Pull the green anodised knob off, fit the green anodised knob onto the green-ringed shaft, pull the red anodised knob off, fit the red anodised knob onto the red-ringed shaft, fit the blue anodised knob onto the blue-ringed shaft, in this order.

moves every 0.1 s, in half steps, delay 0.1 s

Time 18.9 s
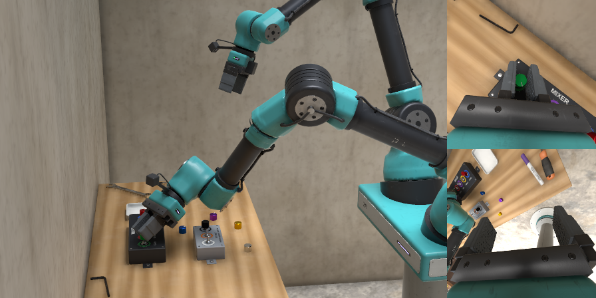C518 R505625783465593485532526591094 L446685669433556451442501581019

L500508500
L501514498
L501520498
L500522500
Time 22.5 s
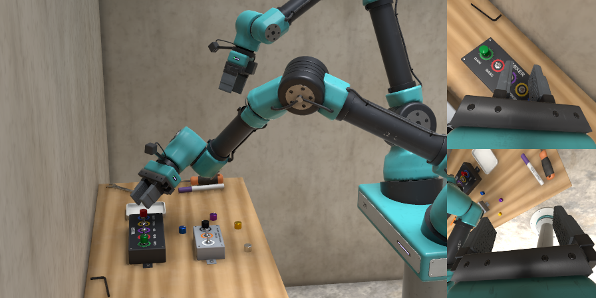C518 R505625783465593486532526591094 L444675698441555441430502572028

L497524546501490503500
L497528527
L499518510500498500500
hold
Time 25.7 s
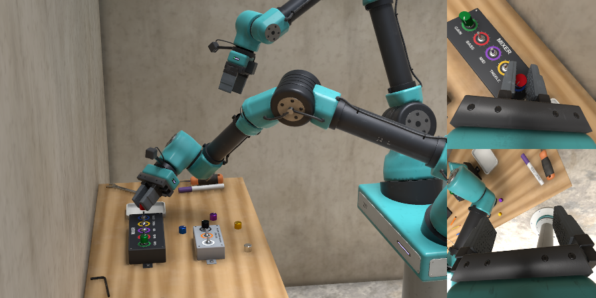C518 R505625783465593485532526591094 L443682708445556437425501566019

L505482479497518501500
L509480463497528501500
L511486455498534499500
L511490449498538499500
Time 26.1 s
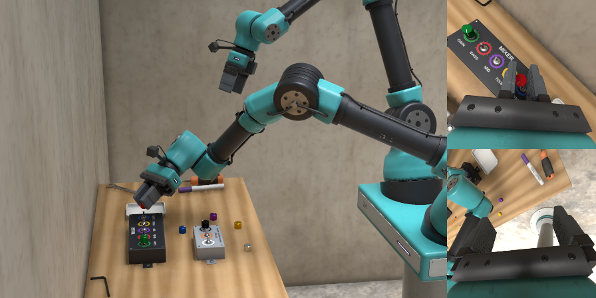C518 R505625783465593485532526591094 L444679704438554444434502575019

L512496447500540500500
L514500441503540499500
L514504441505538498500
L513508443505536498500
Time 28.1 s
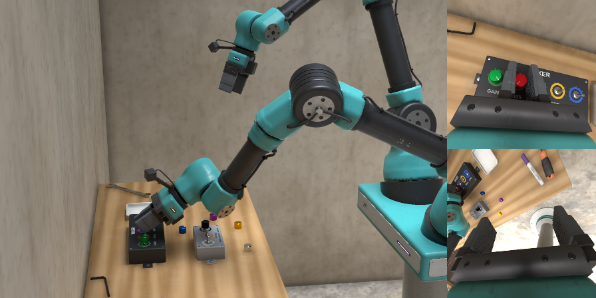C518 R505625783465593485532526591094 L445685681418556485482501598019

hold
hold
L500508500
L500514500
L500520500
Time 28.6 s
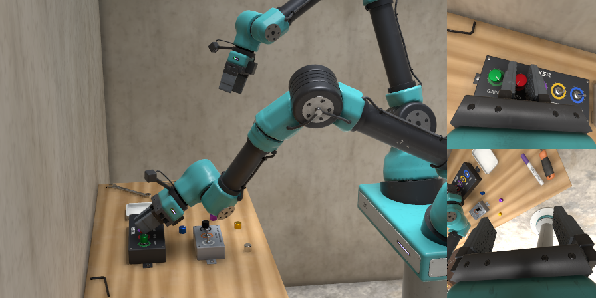C518 R505625783465593485532526591094 L445685681418556485482501598019

L500522500
L500524500
L500522500
hold
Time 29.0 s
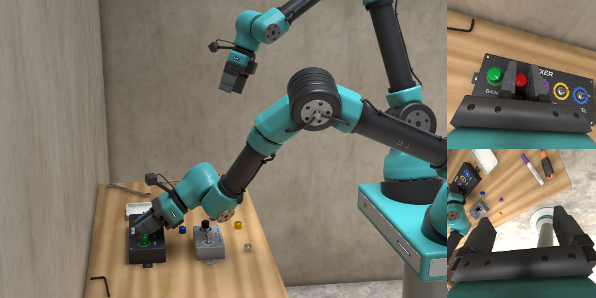C518 R505625783465593485532526591094 L445687681418555485482501598019

L500520500
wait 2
L500512500
L500506500
L500502500
L500498500
hold
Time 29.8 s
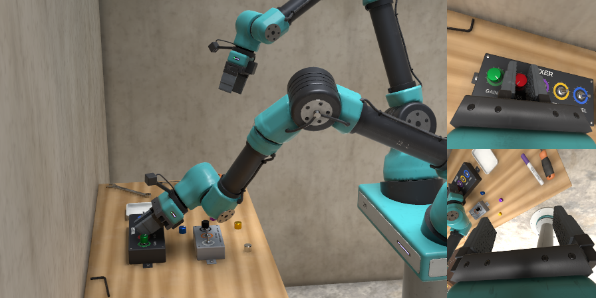C518 R505625783465593485532526591094 L445687681418556485482501598019

hold
L500498500500500500510
L500498500500500500509
hold
hold
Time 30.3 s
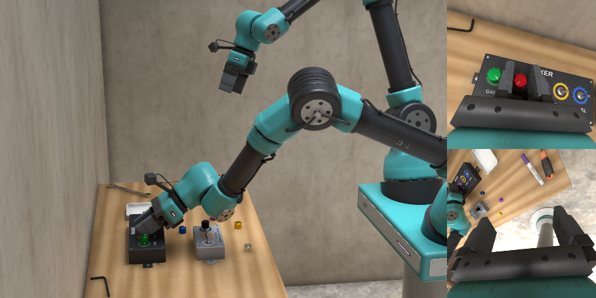C518 R505625783465593485532526591094 L445687681418556485482501598028

hold
hold
L507478504
L516458516503494499500
L537460540505484498500
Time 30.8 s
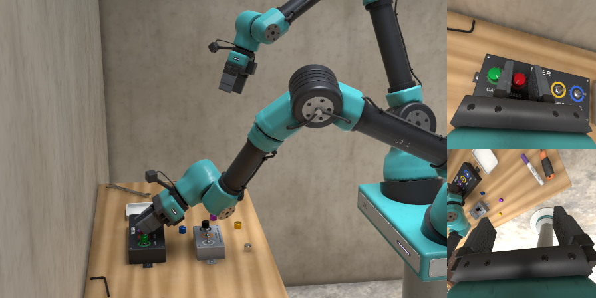C518 R505625783465593485532526591094 L446684681419556485482500598028

L558484566505474498500
L571504577503470497500
L571520577499470497500
L563532568496472499500
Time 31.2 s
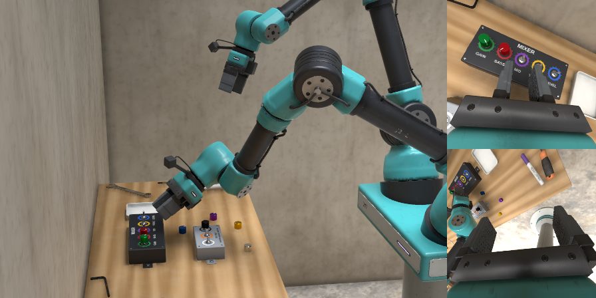C518 R505625783465593485532526591094 L458681695424558472464498593028

L551540560496478499500
L535542540496484501500
L522538522
L509522510498496499500
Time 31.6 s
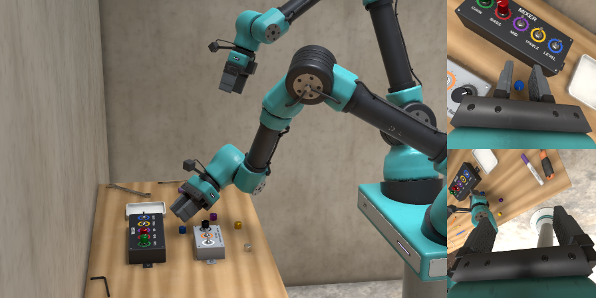C518 R505625783465593486532526591094 L468690706428557460451500587028

hold
hold
hold
hold
L500510500
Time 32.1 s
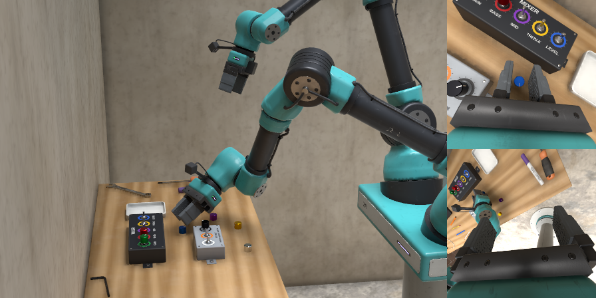C518 R505625783465593485532526591094 L469691706429557459450501587028

L499520502
L497524501
L500522500
L500518500
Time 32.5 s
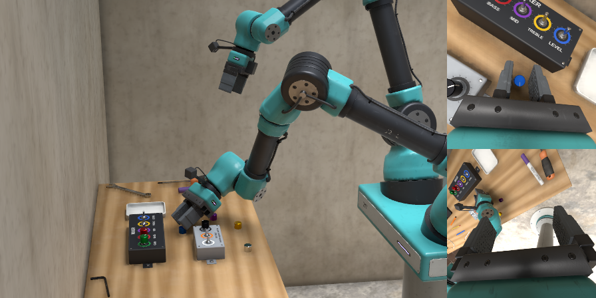C518 R505625783465593485532526591094 L469695707429557459450501587028

L500512500
hold
L500502500
L500500500500500500472
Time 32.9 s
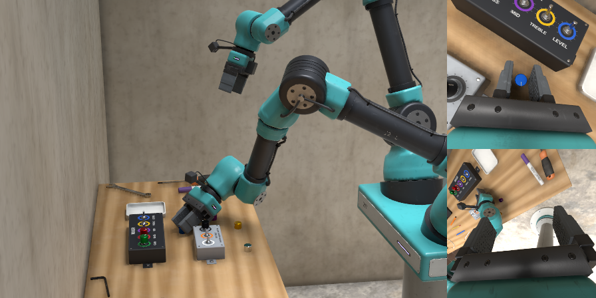C518 R505625783465593485532526591094 L469697707429557459450501587028

hold
hold
hold
hold
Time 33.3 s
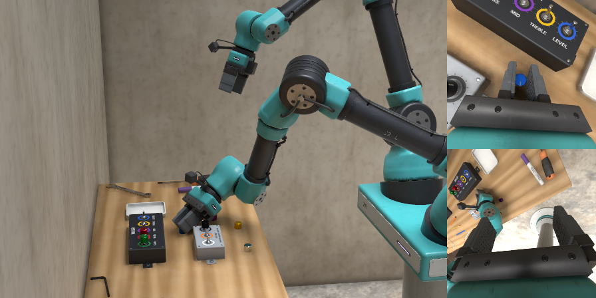C518 R505625783465593485532526591094 L469697707429557459450501587019

hold
L497480501500502500500
L491458501502504501500
L473442505503514499500
L455442508503524499500
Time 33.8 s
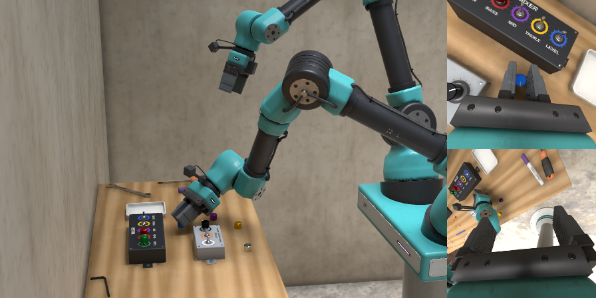C518 R505625783465593485532526591094 L467692707428557461453500588019

L444450508503528499500
L441464511502532501500
L444476510499530502500
L451486507497526501500
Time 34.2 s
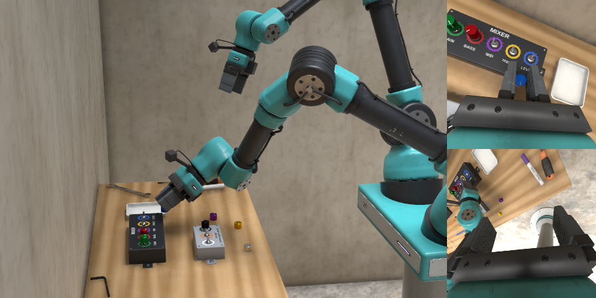C518 R505625783465593485532526591094 L455682709422558478472499596019

L462496506497520501500
L472500503499514502500
L486502504
L496502501500502500500
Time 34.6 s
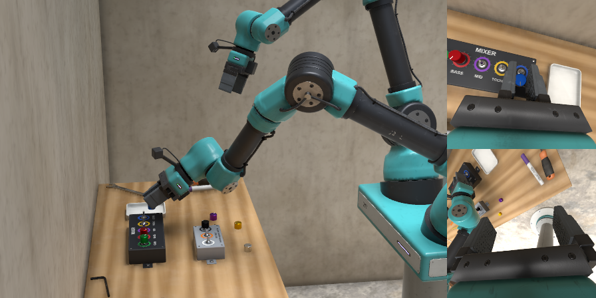C518 R505625783465593485532526591094 L448681710419557487485501599019

hold
hold
L487502500
L475502500
L475504500
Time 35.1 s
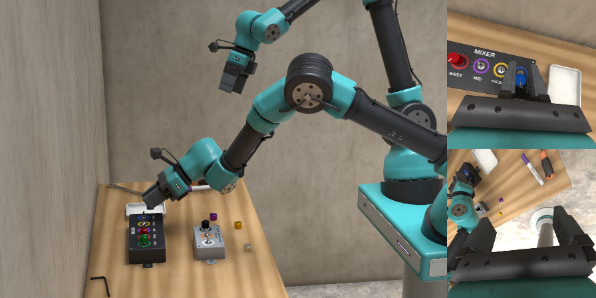C518 R505625783465593485532526591094 L446681710419557487485501599019

L483504500
L491506501
L497508501
L500510500
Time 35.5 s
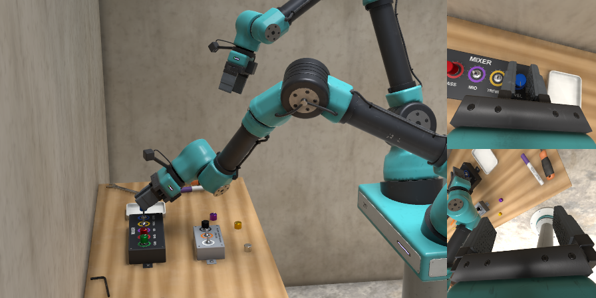C518 R505625783465593485532526591094 L442682711419557487485501599019

L500512500
L500508500
hold
hold
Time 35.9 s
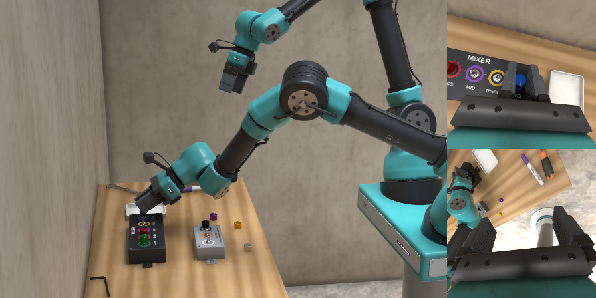C518 R505625783465593485532526591094 L443684711419557487485501599019

L500508500
L500514500
L500518500
L500522500
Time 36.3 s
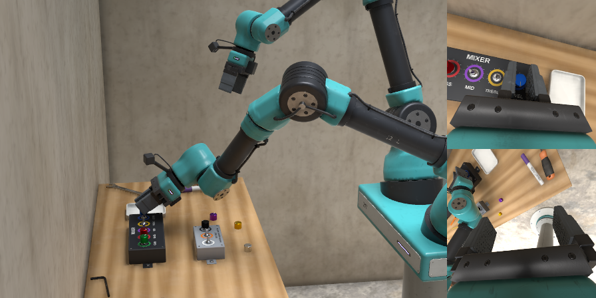C518 R505625783465593485532526591094 L443685711419557487485501599019

L500524500
L500522500
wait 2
L500512500
L500506500
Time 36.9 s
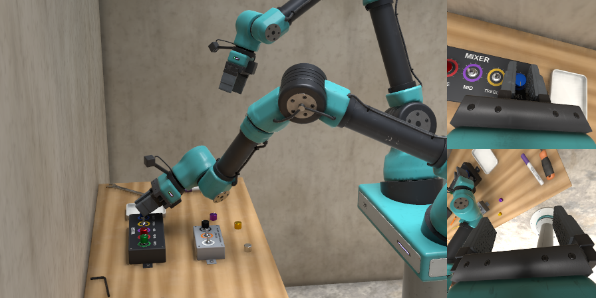C518 R505625783465593485532526591094 L443686711418556487485501599019

L500502500
L500498500
hold
hold
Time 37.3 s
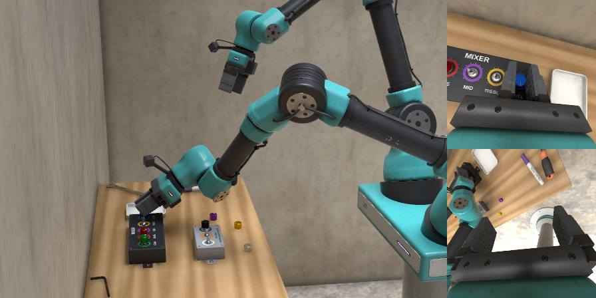C518 R505625783465593485532526591094 L442686711419557487485501599019

L500498500500502500510
L501498498500502500509
L501500498500500500500
hold
L499500502
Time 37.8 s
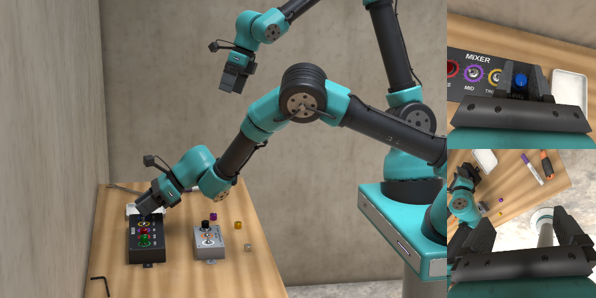C518 R505625783465593485532526591094 L443686710419557488486501599028

hold
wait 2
L503480499
L507456498
L523436495
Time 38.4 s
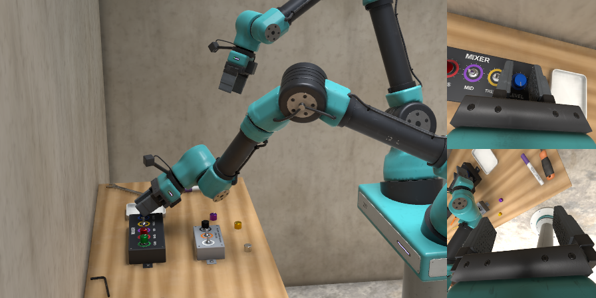C518 R505625783465593485532526591094 L443685710419557488486501599028

L541432493501500498540
L557428488501500498540
L563436488500500500540
L561444487500500500540
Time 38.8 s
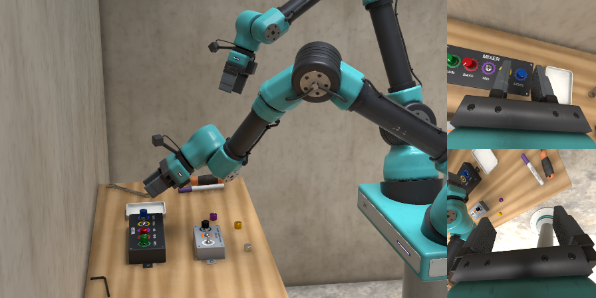C518 R505625783465593485532526591094 L451670709419558488486500599039

L554454489500500500540
L544466490500500500537
L532478494
L516490497
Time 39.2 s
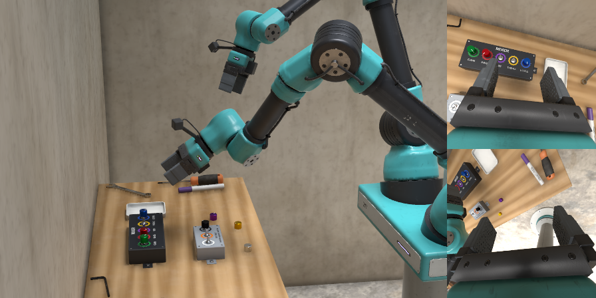C518 R505625783465593485532526591094 L463660706419557488486500599075

hold
hold
hold
hold
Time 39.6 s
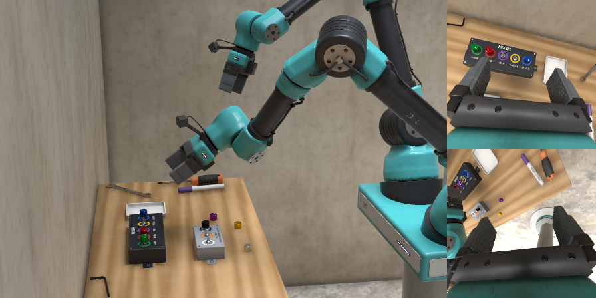C518 R505625783465593485532526591094 L465658706419557488486500599094

hold
hold
hold
hold
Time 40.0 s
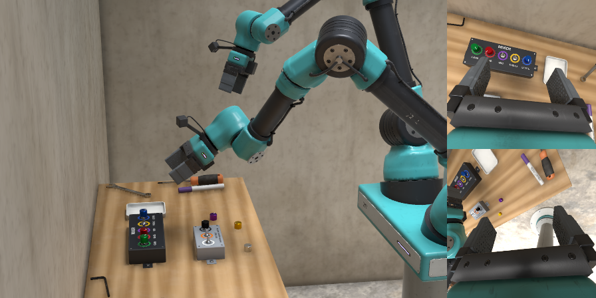C518 R505625783465593485532526591094 L465658706419557488486500599094

hold
hold
hold
hold
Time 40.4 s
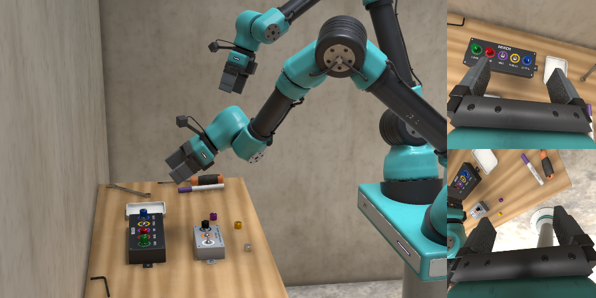C518 R505625783465593485532526591094 L465658706419557488486500599094

done
